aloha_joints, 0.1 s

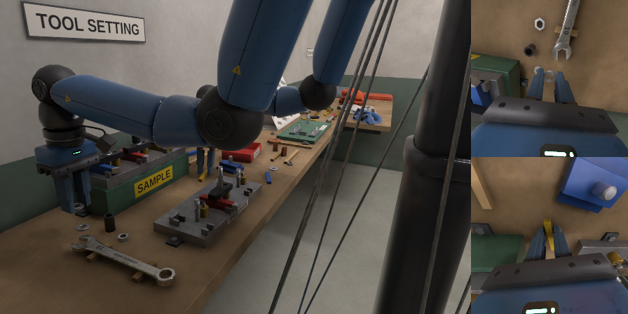R joints -5 6 84 12 -92 -100, 459 -138 17, -6 20 -98, -96 -26 1, 20. L joints 7 11 90 0 -101 -7, 503 272 82, 1 0 -100, 0 100 0, 25. Torso joints 826. Base. Camera -16 622 375, 41 -85 -33, -89 -45 3
[0.130, 0.192, 1.571, -0.002, -1.757, -0.129, 0.26, -0.084, 0.107, 1.461, 0.205, -1.611, -1.749, 0.22, 0.826, 0.000, 0.000, 0.000]

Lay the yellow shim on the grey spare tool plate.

[0.027, 0.093, 1.764, 0.000, -1.857, -0.026, 0.20, -0.084, 0.109, 1.451, 0.204, -1.603, -1.751, 0.09, 0.826, 0.000, 0.000, 0.000]
